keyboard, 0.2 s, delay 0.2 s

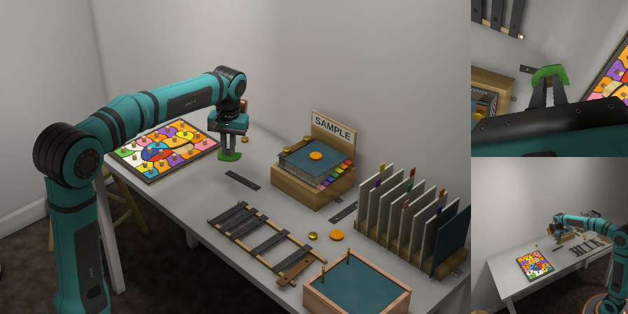R -63 1082 1547, -4 100 -1, -97 -4 24, 13. Base. Camera 1212, -2 58 81, 100 4 0

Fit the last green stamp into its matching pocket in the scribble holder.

> a35 w43 q12 x13
